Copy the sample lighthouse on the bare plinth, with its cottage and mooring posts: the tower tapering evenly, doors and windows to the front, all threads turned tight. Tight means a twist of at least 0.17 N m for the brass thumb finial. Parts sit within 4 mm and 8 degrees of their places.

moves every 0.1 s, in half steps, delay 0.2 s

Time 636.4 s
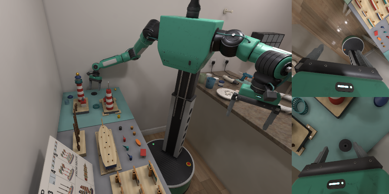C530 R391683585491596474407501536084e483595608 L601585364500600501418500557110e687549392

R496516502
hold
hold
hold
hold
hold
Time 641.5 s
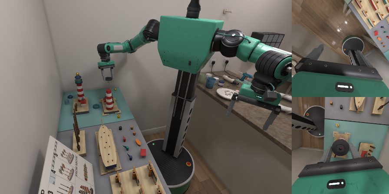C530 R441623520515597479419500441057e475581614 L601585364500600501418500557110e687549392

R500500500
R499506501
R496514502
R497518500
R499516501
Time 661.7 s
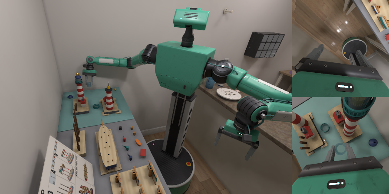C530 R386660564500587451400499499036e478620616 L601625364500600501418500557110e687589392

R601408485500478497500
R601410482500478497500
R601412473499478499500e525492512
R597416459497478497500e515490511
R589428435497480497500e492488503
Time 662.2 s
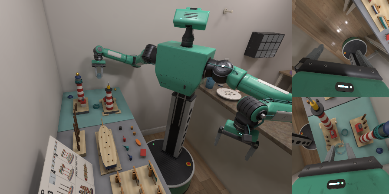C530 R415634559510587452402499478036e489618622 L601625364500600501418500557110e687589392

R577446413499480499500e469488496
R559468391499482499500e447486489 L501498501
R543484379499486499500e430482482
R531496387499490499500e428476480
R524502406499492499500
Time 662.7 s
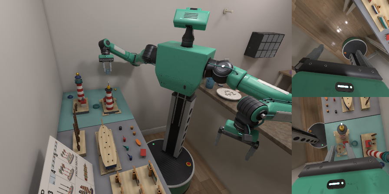C530 R436618541518587454408499461036e485614622 L601625364500600501418500557110e687589392

R516510438
R507516469497498500500e482512487
R502512489
hold
hold
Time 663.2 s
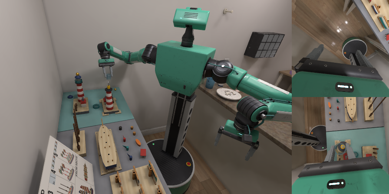C530 R441619520522587456410500456036e472610618 L601625364500600501418500557110e687589392

hold
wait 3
R499498501
hold
hold
hold
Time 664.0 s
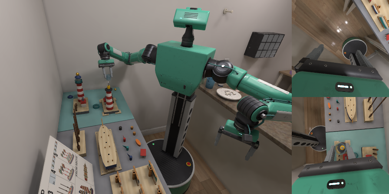C530 R441620520522587455410500456036e472611617 L601625364500600501418500557110e687589392

R500506500499500499500
R499516499497500497500
R499532499
R500542500
R501548501
R503550503e521526498
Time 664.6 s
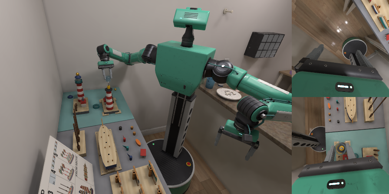C530 R440624519523586454410501456036e473612617 L601625364500600501418500557110e687589392

R503546503e519538491
R501540501e517532491
R499528501
R500518503
R501512501
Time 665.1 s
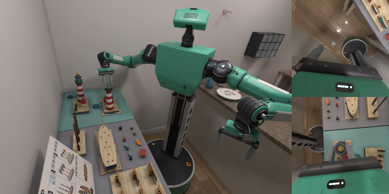C530 R441635519523586454410501456036e478619617 L601625364500600501418500557110e687589392

R501508501
R501504501
hold
hold
hold
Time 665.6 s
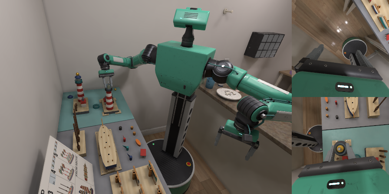C530 R441640519523586454410501456036e479620617 L601625364500600501418500557110e687589392

R501498501500500500512
hold
hold
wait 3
R498490511
R492478520
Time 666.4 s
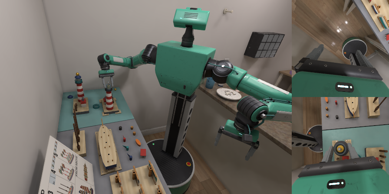C530 R441640519523586454410501456048e479620617 L601625364500600501418500557110e687589392

R486462536
R478452550500502500500
R466464572504518501500
R457488588509534502505
R452530576513552504500
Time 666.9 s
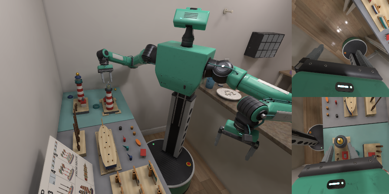C530 R436631527522586454410501457048e480619618 L601625364500600501418500557110e687589392

R450566552516562504508
R448596521518566501500
R449610496520566499508
R450618478518566498500
R452620472517566499508
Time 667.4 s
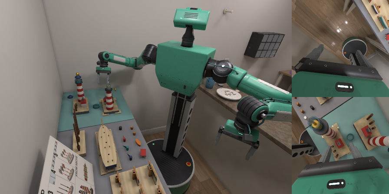C530 R424646540499592461400502506069e491622620 L601625364500600501418500557110e687589392

R455622469517564496500
R459618471514562494505
R466606474511550494500
R475592480507538495500
R485566486504522498500
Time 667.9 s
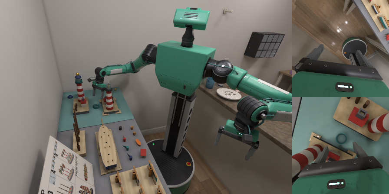C530 R412676533486597480419501559082e484629613 L601625364500600501418500557110e687589392

R494540492503510500500
R499516499
R500504500
hold
hold
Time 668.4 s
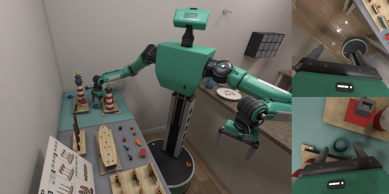C530 R409689531486598486428500569082e480635607 L601625364500600501418500557110e687589392

R501504499499500501495
R501512499497500500488
R500520500
R500526500500500500497
R501524501
R501516501
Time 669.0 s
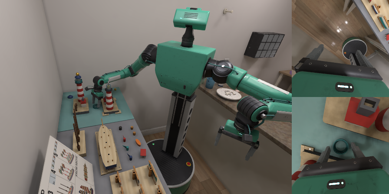C530 R409692530486598484428500569070e481636606 L601625364500600501418500557110e687589392

R501506501
hold
R501500501500500500484
hold
hold
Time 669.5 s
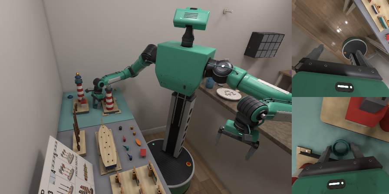C530 R409695530485598485428500569067e481637605 L601625364500600501418500557110e687589392

hold
R501486501
R503470503500498500500
R509442502500492500500
R516416504500484500500
R530394506500470500500
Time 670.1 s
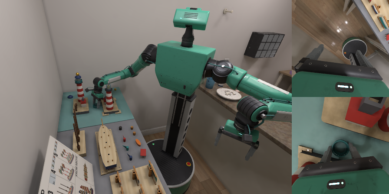C530 R409693530486598485428500569055e481636606 L601625364500600501418500557110e687589392

R543384510500456500500
R554378512500446500500
R557376512501442499500
R557374512501442499500
R557376512501442499500
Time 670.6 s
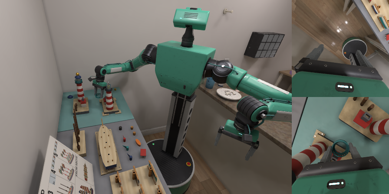C530 R417666532490598481410500544055e480625614 L601625364500600501418500557110e687589392

R557378512500440500500
R558378508500438500500
R558390491501434499500
R551408471501432499500
R537446445501434499500
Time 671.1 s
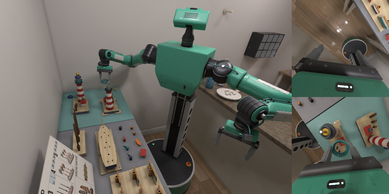C530 R432634534501598479400499492055e478616618 L601625364500600501418500557110e687589392

R524480430499442499500
R516504444499462499500
R509514470499480499500
R504512490e492488500
hold
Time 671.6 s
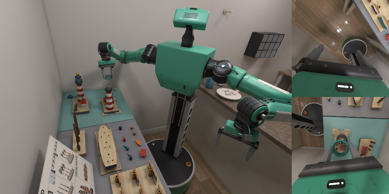C530 R440622522512598483417500444055e460606612 L601625364500600501418500557110e687589392

R501498501499500501500
hold
R500502500
R500510500
R497522500
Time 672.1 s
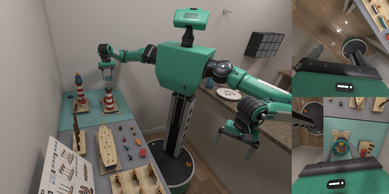C530 R441623520512598483419500441055e459605612 L601625364500600501418500557110e687589392

R497538500
R499548501
R501540501
R501528501
R501520501
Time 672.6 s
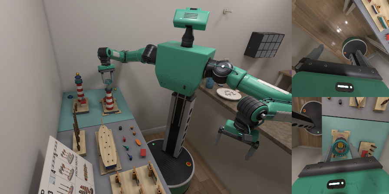C530 R440631520512598483419500441055e461606613 L601625364500600501418500557110e687589392

R501520501
R501528501
R503536503
R501532501
R501522501e503494503
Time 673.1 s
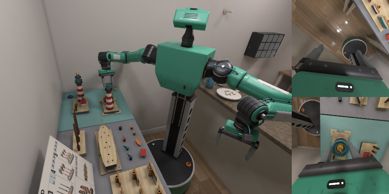C530 R440638520512598483419500441055e464608614 L601625364500600501418500557110e687589392

R500510503
R500502503
hold
hold
R501500501500500500512
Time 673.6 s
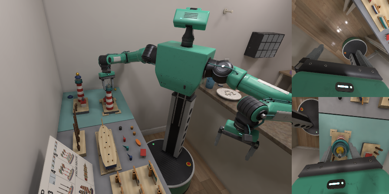C530 R440643520512598483419500441055e465607615 L601625364500600501418500557110e687589392

hold
hold
hold
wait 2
R500486503
R500472503
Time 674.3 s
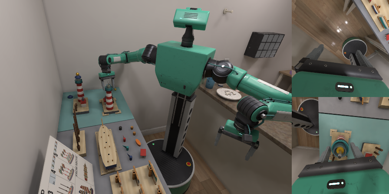C530 R440644520512598483419500441067e465607615 L601625364500600501418500557110e687589392

R500448503
R499430504
R492426517500506500500
R480440533500512500500
R460484561499526499500
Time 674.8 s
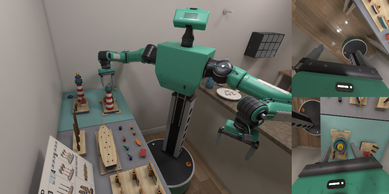C530 R440634520512598483419500441067e463607614 L601625364500600501418500557110e687589392

R443528586499536499500e570534527
R436554599499542499500e582534529
R435558603500542500500
R433556602500544500500
R433556599500544500500
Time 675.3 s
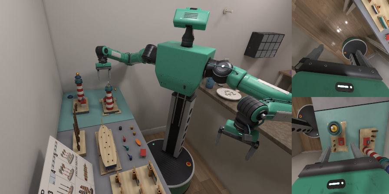C530 R429632536509597479407500462067e474613618 L601625364500600501418500557110e687589392

R429558595500544500500
R423560590500544503500
R411562579500546503500
R402562562499548501503e475506488
R390562540499548501500
